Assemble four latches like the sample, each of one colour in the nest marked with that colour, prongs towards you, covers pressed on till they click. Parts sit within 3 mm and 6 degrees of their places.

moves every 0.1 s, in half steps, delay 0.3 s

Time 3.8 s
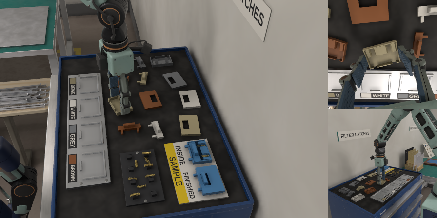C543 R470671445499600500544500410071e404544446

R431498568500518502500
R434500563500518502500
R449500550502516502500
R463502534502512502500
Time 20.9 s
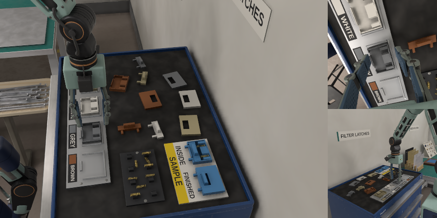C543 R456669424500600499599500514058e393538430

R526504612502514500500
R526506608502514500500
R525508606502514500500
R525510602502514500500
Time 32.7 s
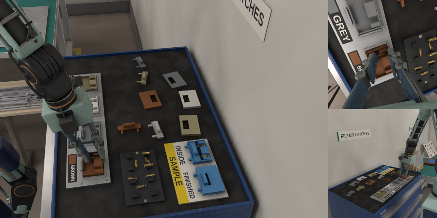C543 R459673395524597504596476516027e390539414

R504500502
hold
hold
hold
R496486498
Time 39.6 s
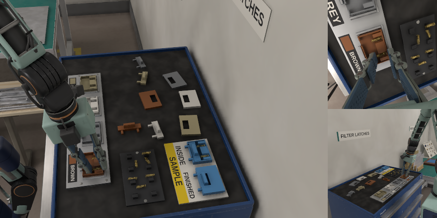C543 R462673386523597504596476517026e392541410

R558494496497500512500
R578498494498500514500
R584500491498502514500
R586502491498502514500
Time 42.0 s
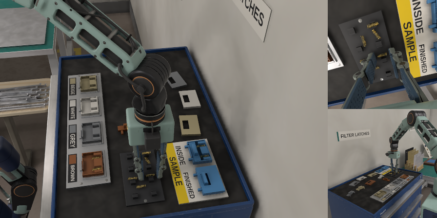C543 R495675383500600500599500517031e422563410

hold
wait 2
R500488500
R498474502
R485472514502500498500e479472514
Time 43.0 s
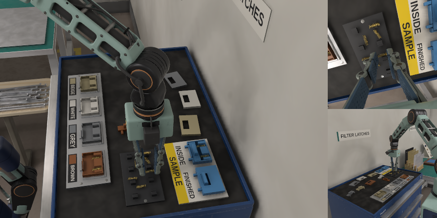C543 R494670384501600500599499517022e420560411

R420498577503500488500
R420498577503500490500
R420500575503498490500
R424504575503498490500
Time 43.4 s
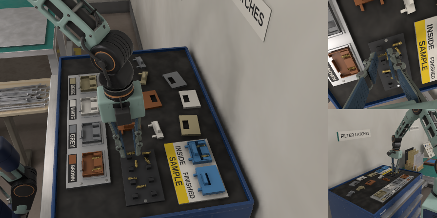C543 R480668397509600501598491517022e406547417

R429504566503500492500
R444504554503500494500
R460506537503498494500
R480504518
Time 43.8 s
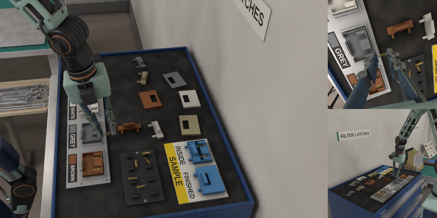C543 R463668413519598502597481518022e390537424

hold
hold
hold
R502512500500502500500
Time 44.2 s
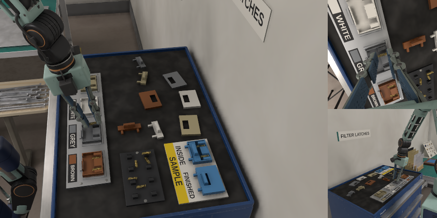C543 R454669422524597504595476518022e382534427

R502522500
R502518500
R500508500
hold
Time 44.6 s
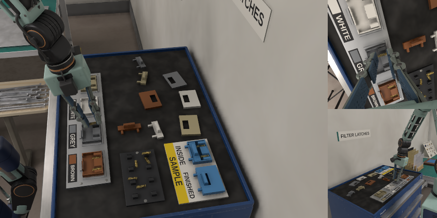C543 R454670422524597504595476517022e383534427

R500502500500500500504
R500502500
hold
hold
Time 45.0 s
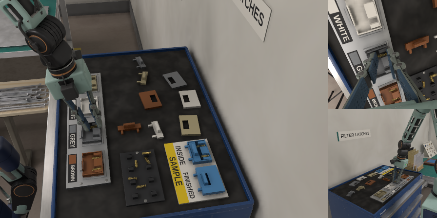C543 R454673422524597504596476517022e385535426

hold
R502500502
R504500502
hold
R502500500
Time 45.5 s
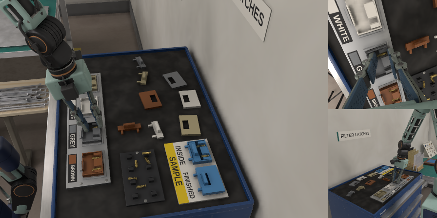C543 R454673422524597504596476517026e385535426

hold
hold
R496484498
R496470496500500502505
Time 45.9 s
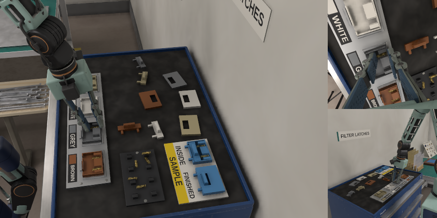C543 R455673422524597504596476517026e386535426

R504472483500502504500
R523484467499504506500
R540494445499504510500
R553498430499504512500
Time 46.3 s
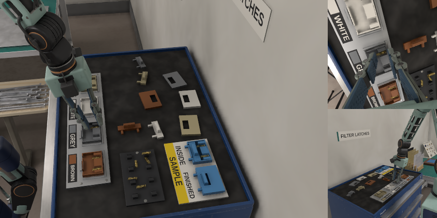C543 R454670422523597504596477517027e383534427

R558500419499506512500
R560502419499506512500
R560502419497504512500
R560500421497504510500
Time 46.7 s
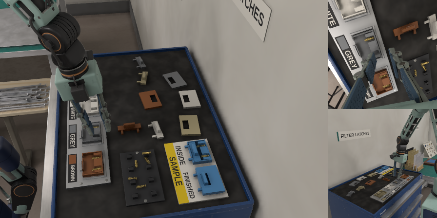C543 R462667411517599503597483515031e390537423

R556500424497506510500e560544477
R551502428497506510500
R542514445497504508500
R528524461497502506500
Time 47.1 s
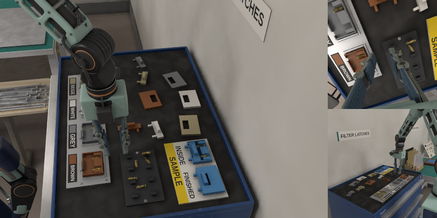C543 R475668394507600502599493511031e404545416

R514518480
hold
R500498500
hold
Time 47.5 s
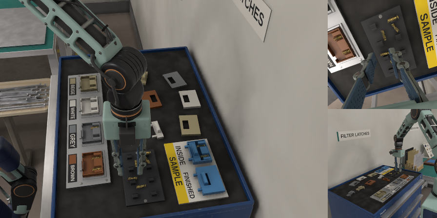C543 R484670381499600500600501508031e415556411

hold
R500506502
R500512502
R500516500500498500500
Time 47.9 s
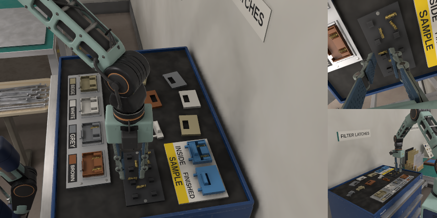C543 R485671380499600500600501508031e416556411

R500514500
R500510500
R500506500
R500504500
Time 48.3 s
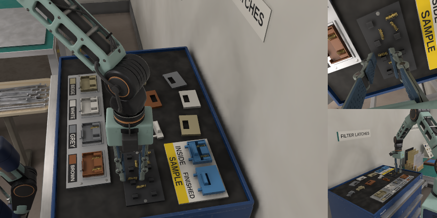C543 R485673381499600500600501509031e417557410

hold
R500500500500500500489
hold
hold
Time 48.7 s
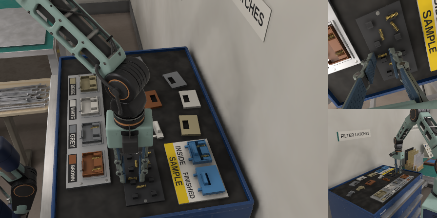C543 R485675381500600500600500509031e417558410

hold
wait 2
R500486500
R498474502
R488472515502498496500
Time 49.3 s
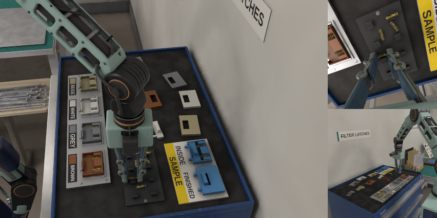C543 R485675381500600500600500509022e417558410

R473478531501496492500
R451486554503496488500
R437494573502494486500
R430498580502494486500
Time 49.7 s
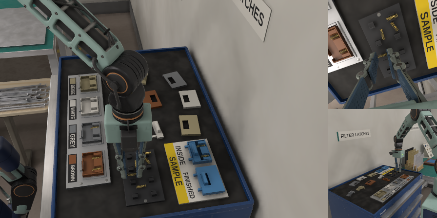C543 R484671382501600500600499509022e414555411

R430498580502494486500
R432500576502494486500
R437502571503494488500
R450504556503494490500
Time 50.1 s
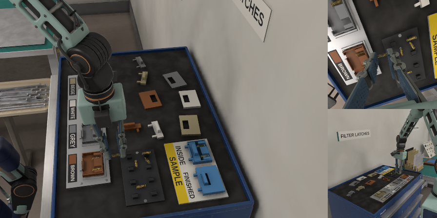C543 R471669396511599502598488513022e400543417

R464504540503496492500
R482504520
hold
hold
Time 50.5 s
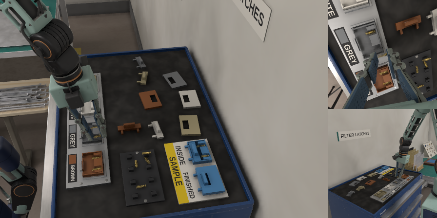C543 R458669411522598503596478517022e386536423

hold
R500510500
R502520500
R502518500500502500500
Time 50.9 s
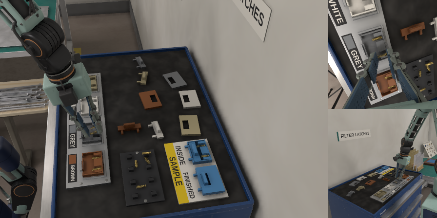C543 R456670413524597504595476518022e384535423

R500508500
hold
R500502500500500500504
hold
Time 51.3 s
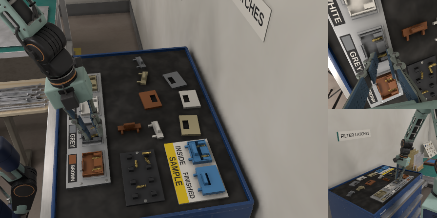C543 R456672413523597504596476517022e386536422

hold
hold
hold
R502500502
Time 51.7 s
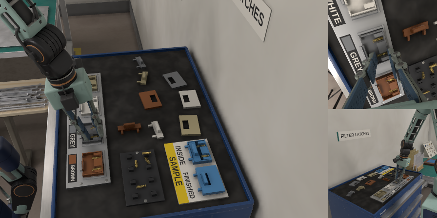C543 R456673413523597504596476517026e387536422

R504500502
hold
R502500500
hold
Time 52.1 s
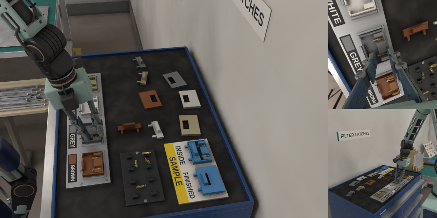C543 R456673413523597504596476517026e387536422

hold
R496484498
R496472496500500500505
R506474485498500504500
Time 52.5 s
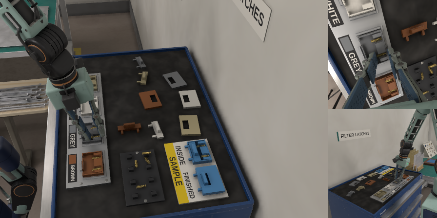C543 R457673413523597504596476517026e387536422

R525484469499500508500
R547494449499498510500
R561498429497498510500
R566500422497500512500
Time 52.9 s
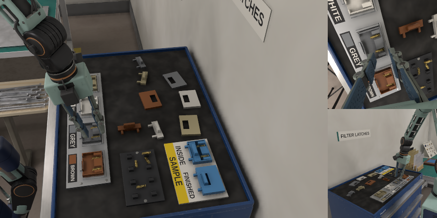C543 R457668411522598504596478517031e384535423

R566502424497500512500
R566502424497498510500
R566500422497500510500e565550473
R564500425497500510500
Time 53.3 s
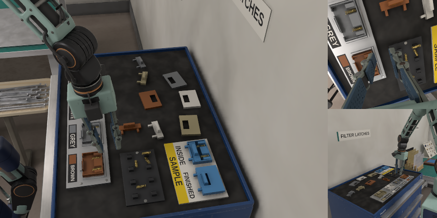C543 R470667396512599503598487518031e396541417

R561502433497498510500
R547512447497500508500
R534522462496500504500
R518518480
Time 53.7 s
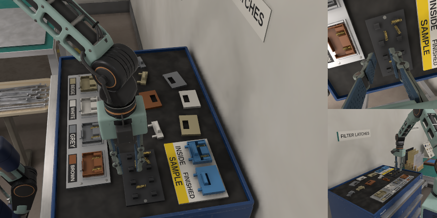C543 R484668380503600502598496519031e411552410

R505506493498500500500
hold
hold
R500504502
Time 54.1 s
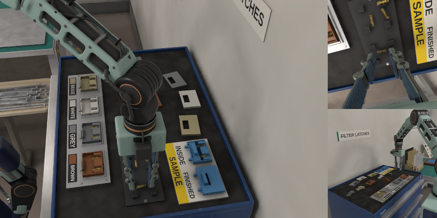C543 R491671373499600500598501519031e419562406

R500510502500498498500
R500516500
R500516500
R500512500
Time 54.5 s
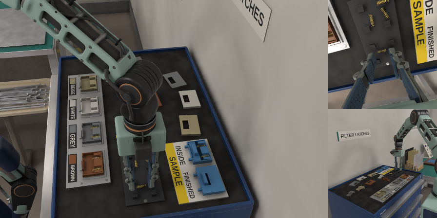C543 R490672373499600500598501519031e420562406

hold
hold
R500500500500500500489
hold
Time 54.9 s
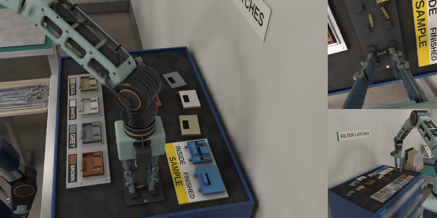C543 R491675374500600500598500520031e420563405

hold
hold
hold
hold
R500486500
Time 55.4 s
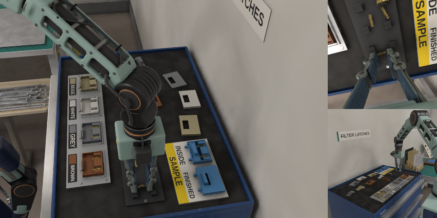C543 R491675374500600500598500520022e420563406

R498474502
R492478515500500498500
R482490534502500496500
R468492560501500494500
R456490579501500494500
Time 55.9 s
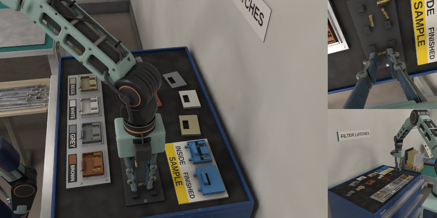C543 R490672374500600500598500520022e419562406

R451490590501500494500
R449492590503500494500
R451492588503500494500
R451494586501500494500
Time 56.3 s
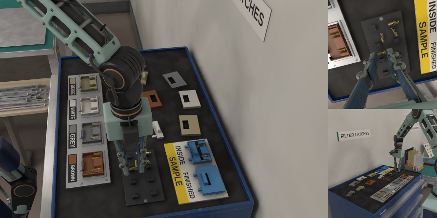C543 R484670385504600500598496520022e412552412

R453496588501500494500
R451498590503500494500
R451498588503500494500
R451500588503500494500
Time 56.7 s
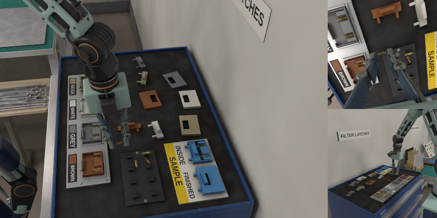C543 R473668404510599501597490520022e401543420

R451502590503500494500
R453504586501500494500
R455506583501500494500
R456504579503500494500
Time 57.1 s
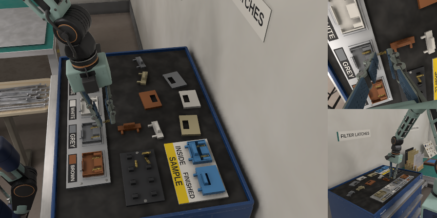C543 R462668424516599503597484519022e390536428

R466504562503500494500
R476504543
R488504521
hold
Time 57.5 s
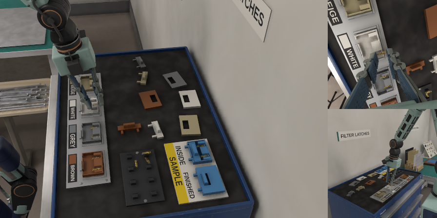C543 R452669442521598504596478519022e381533434

R500500500
hold
R500502500
R502512500500502498500
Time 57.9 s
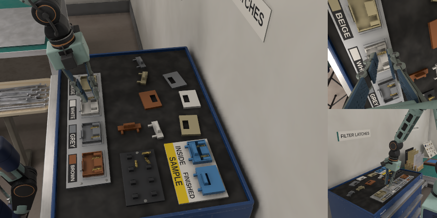C543 R449669448523597504595477519022e379533435

R500520500
R500516500500502500500
R500508500
R500504500
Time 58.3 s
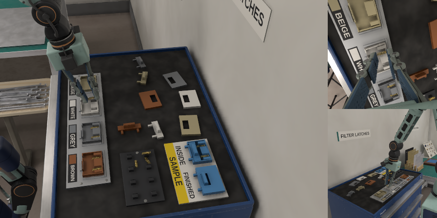C543 R449670448523597504595476518022e380533436

R500502500500500500504
hold
hold
hold
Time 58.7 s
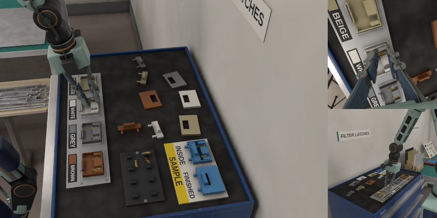C543 R449673448523597504596476517022e382534436

hold
R502500500
R504500500
hold
hold
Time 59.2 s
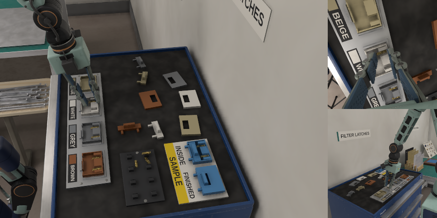C543 R449673448523597504596476517026e382534436

hold
hold
R498486500
R496472498500500500505
R506472485500500502500
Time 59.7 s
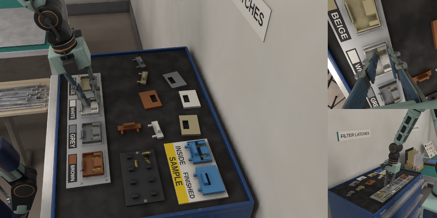C543 R449673448523597504596476517026e383534436

R525482469499500506500
R549492446499500508500
R565498429499500510500
R570500422499500510500
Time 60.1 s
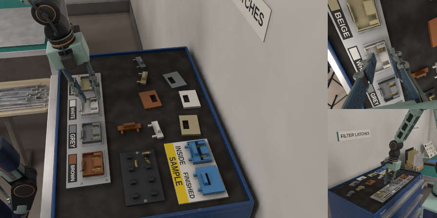C543 R449668446523597504596477517031e379533435

R570498422497500510500e562526481
R568498422497502508500
R568500424497502508500
R568502422497500508500
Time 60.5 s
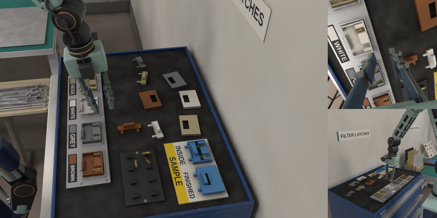C543 R462667433516599504597484518031e389536430

R568504424497500508500
R567502426497500508500
R563502429497500508500
R548510445499500506500
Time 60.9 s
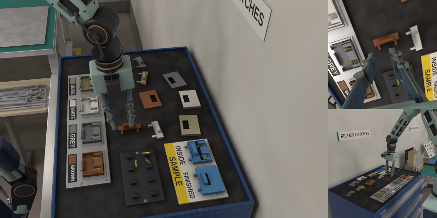C543 R477667416508600502598492517031e403544425

R532516464498500504500
R516510484498500502500
hold
R500500500
